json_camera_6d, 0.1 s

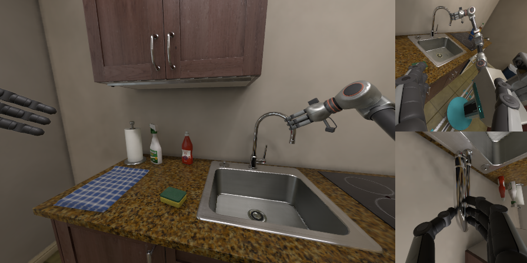R 465 -41 659, -40 37 83, -85 18 -49, 17, tips 0 -19 145, 23 17 146, 0 16 146, -23 17 147. L -279 -34 192, 89 33 32, 39 -14 -91, 126, tips 0 76 145, 23 -74 147, 0 -74 147, -23 -74 147. Base. Camera 1308, 0 -98 -20
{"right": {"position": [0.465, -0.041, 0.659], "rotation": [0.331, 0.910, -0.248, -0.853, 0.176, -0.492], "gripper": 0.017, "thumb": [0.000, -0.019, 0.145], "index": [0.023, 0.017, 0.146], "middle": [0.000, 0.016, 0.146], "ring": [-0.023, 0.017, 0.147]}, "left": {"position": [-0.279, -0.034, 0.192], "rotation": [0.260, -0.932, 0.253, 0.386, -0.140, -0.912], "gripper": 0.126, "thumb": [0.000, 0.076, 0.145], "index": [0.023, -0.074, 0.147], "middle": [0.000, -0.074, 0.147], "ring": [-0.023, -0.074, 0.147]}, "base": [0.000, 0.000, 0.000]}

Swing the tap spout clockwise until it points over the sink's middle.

{"right": {"position": [0.448, -0.039, 0.647], "rotation": [0.281, 0.917, -0.282, -0.906, 0.157, -0.393], "gripper": 0.003, "thumb": [0.000, -0.004, 0.138], "index": [0.023, 0.008, 0.143], "middle": [0.000, 0.008, 0.143], "ring": [-0.023, 0.008, 0.144]}, "left": {"position": [-0.279, -0.034, 0.192], "rotation": [0.260, -0.932, 0.253, 0.386, -0.140, -0.912], "gripper": 0.126, "thumb": [0.000, 0.076, 0.145], "index": [0.023, -0.074, 0.147], "middle": [0.000, -0.074, 0.147], "ring": [-0.023, -0.074, 0.147]}, "base": [0.000, 0.000, 0.000]}
